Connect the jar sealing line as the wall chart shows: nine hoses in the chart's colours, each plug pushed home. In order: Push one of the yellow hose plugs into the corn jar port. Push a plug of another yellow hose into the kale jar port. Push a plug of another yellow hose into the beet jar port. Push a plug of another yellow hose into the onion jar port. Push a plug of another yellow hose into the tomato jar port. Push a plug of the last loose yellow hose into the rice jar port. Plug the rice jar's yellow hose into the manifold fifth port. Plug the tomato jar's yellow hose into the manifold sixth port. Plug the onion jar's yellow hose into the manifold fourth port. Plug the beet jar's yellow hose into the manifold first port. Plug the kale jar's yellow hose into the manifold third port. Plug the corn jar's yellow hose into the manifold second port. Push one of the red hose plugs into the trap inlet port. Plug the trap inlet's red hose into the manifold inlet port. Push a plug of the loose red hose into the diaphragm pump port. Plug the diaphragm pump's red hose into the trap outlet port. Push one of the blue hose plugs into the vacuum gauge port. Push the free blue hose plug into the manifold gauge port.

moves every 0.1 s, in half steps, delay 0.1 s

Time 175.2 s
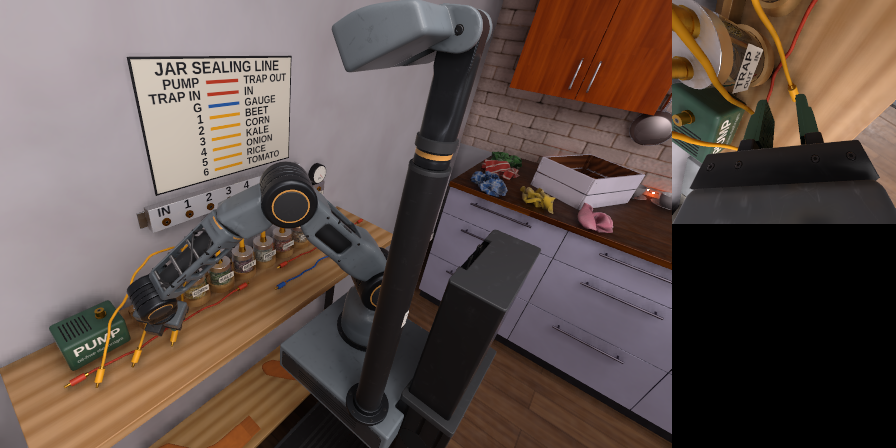C532 R413668392483588545598520499029e484569386

R501516506498490502500
R503532510494480503500
R503538514492474501500
R501538512492474501500
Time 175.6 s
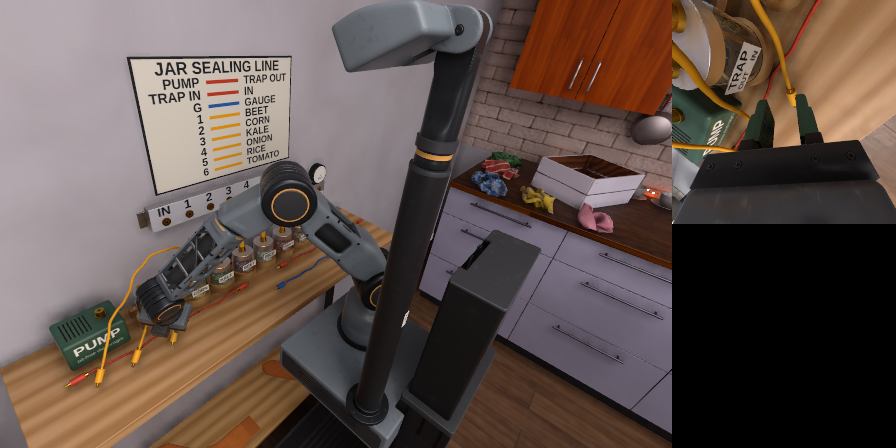C532 R413672393478589541597521507029e484569387

R499544512494480501500
R497546512496486500500
R495538510
R497526508
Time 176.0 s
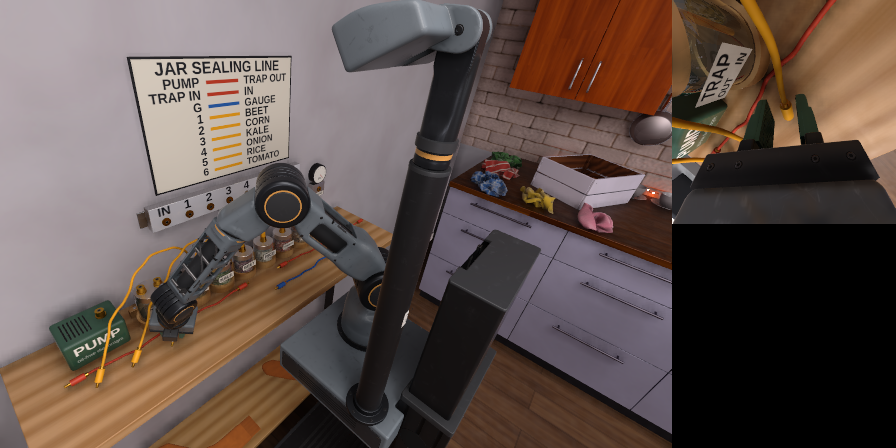C532 R413681396473590534596522520029e481571389

R498512504
hold
hold
R500500500500500502470
hold
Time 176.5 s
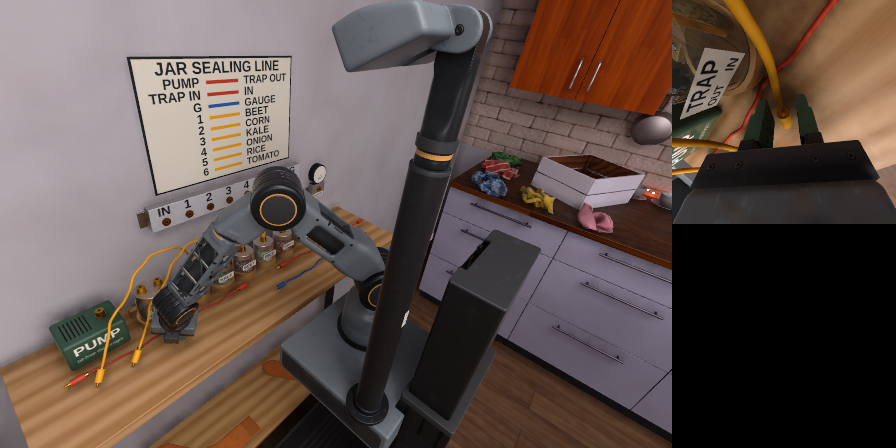C532 R413684397472590534596522520029e479573390

hold
hold
hold
hold
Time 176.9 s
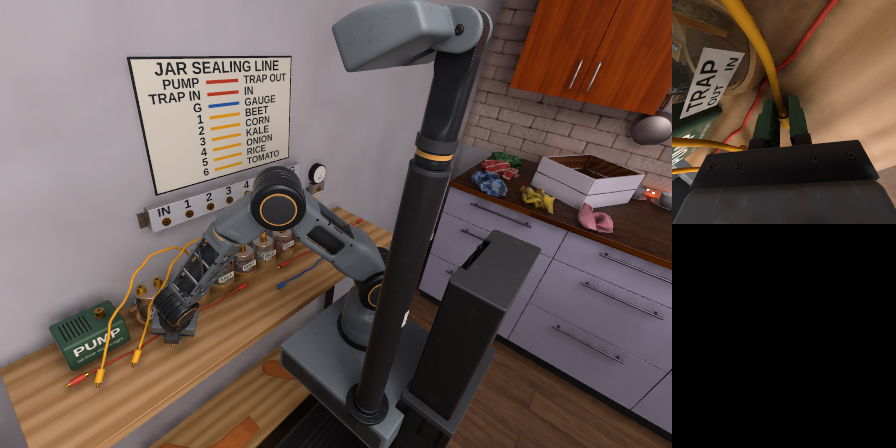C532 R413684397472590534595523520014e479573390

R500496500
R504474498
R510448497500502500500
R518428500498514502500
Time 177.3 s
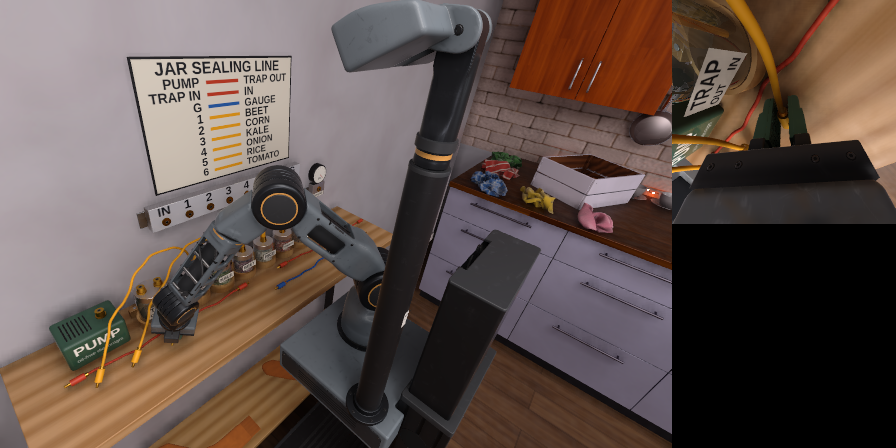C532 R413682396472590534595523520013e480571390

R523422506497526506500
R523432508495532510500
R521444506495536510500
R517452507495536510500
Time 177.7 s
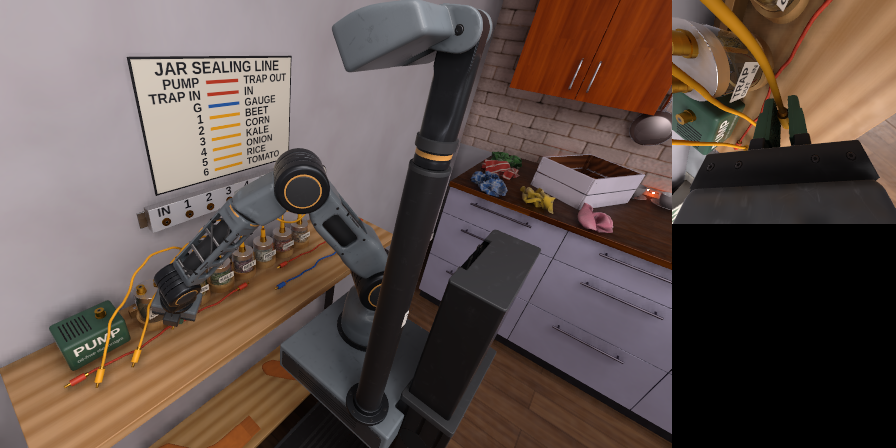C532 R417666397473589536596528504013e490563391

R517454507495536510500
R517452507495536510500
R517452507495538510500
R517454507493538513500
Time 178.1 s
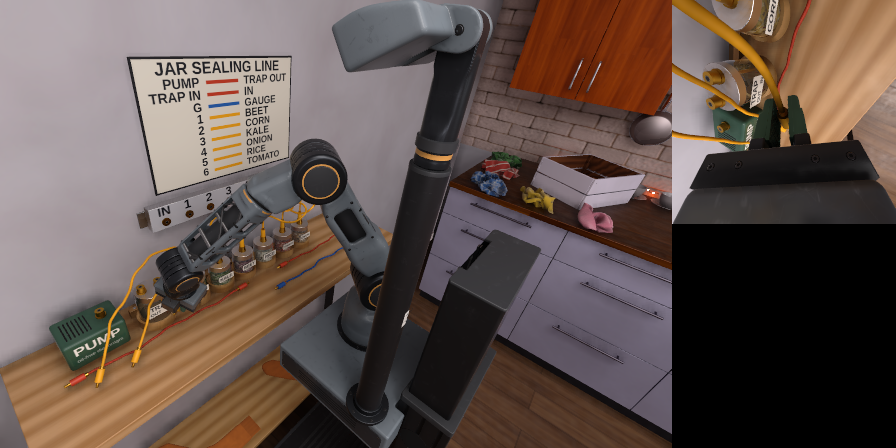C532 R421656398476589540591535477013e497558392

R517454507493536513500
R519454506495536510500
R519454506495536510500
R517454507495536510500
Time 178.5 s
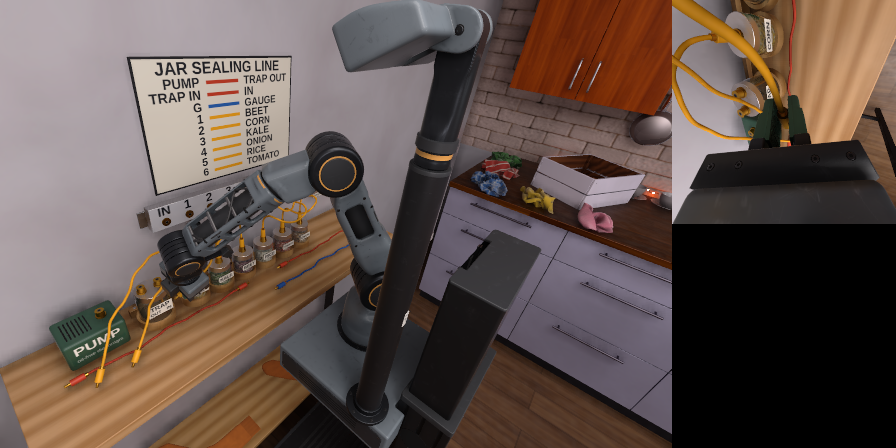C532 R425646400479588542577541452013e504554393

R517454509493536513500
R517452509493536513500
R517454511495536510500
R513454515495536510500
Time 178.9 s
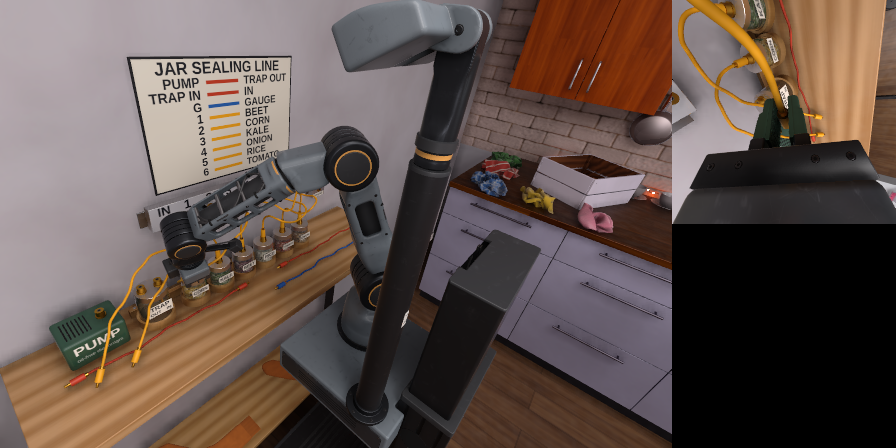C532 R428636401482589543557545431013e510552395

R512456519493536511500
R510458523493538513500
R504460528495536512500
R499468534495536510500
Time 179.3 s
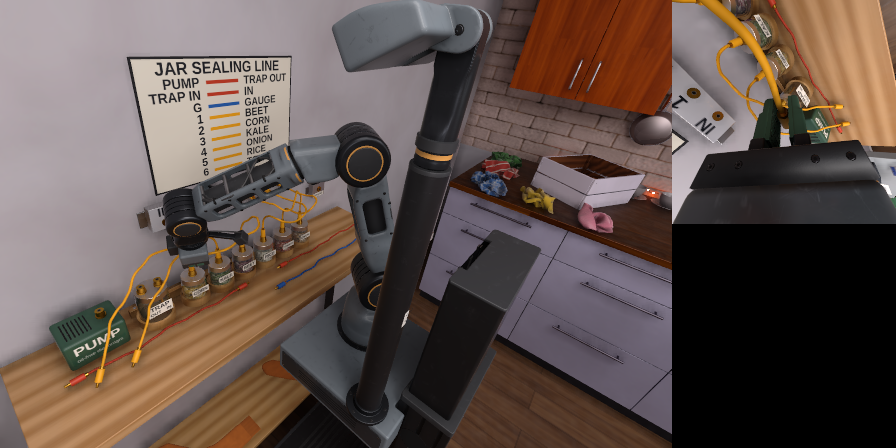C532 R431626405487589543532545417013e515550396

R495472541493536511500
R494478545493536513500
R490484545495536512500
R486490545495536512500
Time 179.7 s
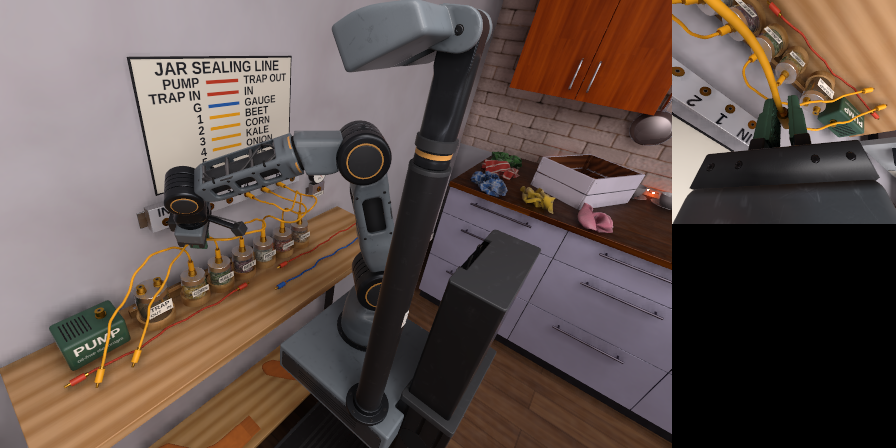C532 R430620413490590542504542410013e516550398

R482496546495536510500
R482500546495536510500
R482502546493536513500
R482504546493536513500
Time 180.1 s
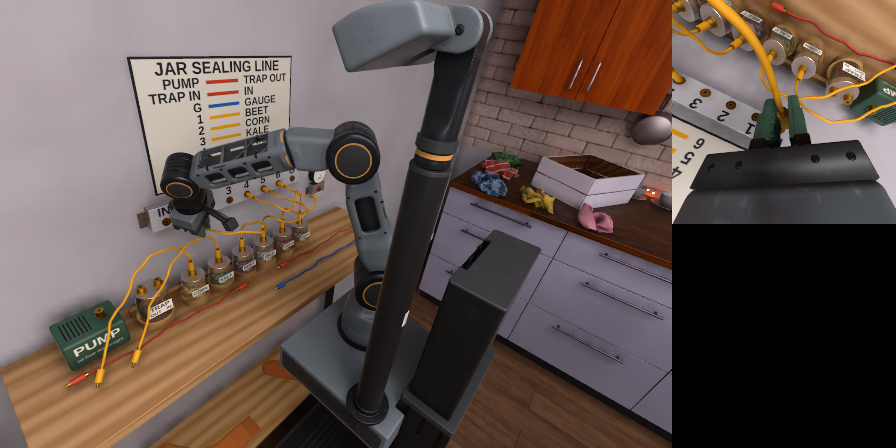C532 R427619423494591541476538411013e511551401

R482506546493536513500
R478510550495536510500
R477512556495534510500
R475524562497526508500
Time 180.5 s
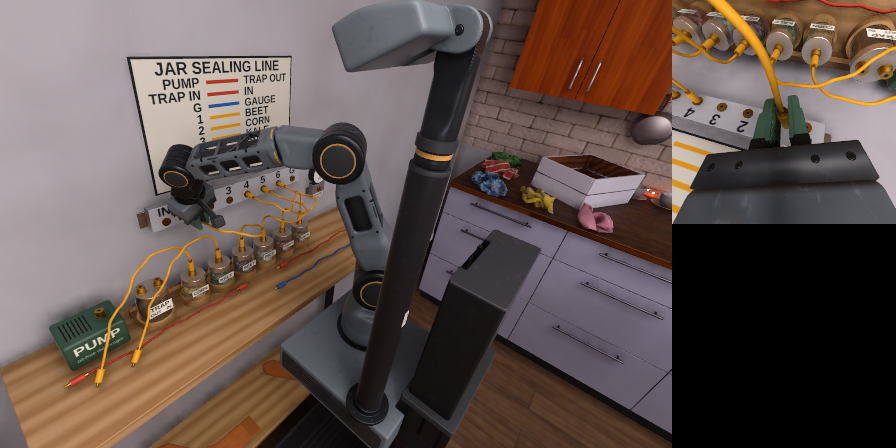C532 R422620433497593537449531419013e506553404

R475534564499516506500
R484540548498508504500
R492538527
R499522510
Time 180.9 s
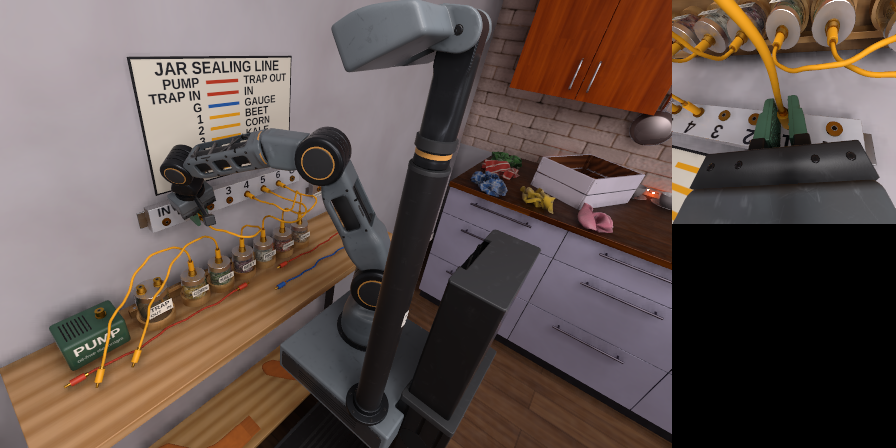C532 R418627445498594535437526427013e499557409

hold
hold
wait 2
R500502500
R496502502
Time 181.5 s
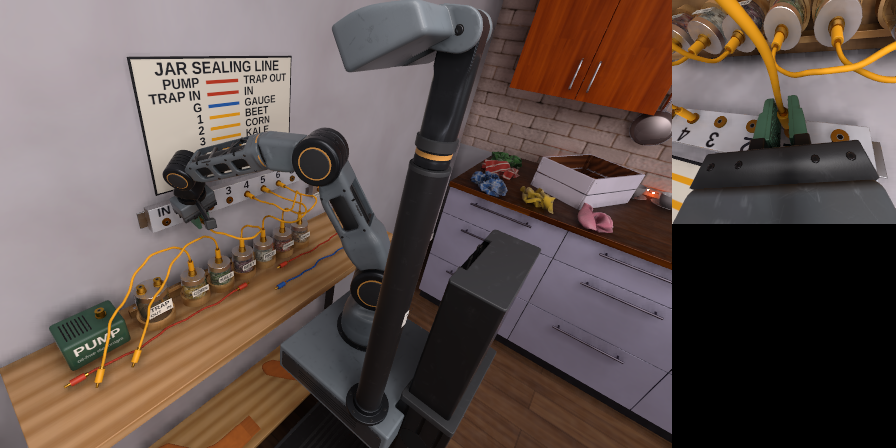C532 R418630447497594535437526427013e498558410

R492502505502498500500
R488502505
R488500505
R491500507
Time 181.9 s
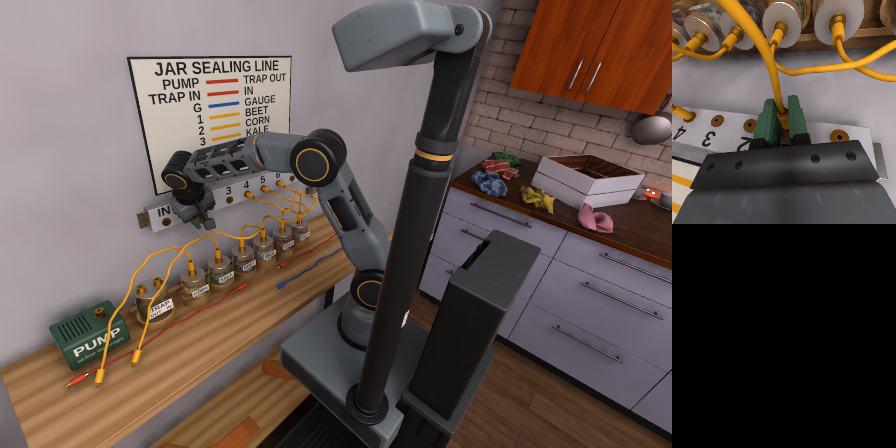C532 R416630447497593536438527426013e496559410

R493500509
R493500509
R493500507
R494502505
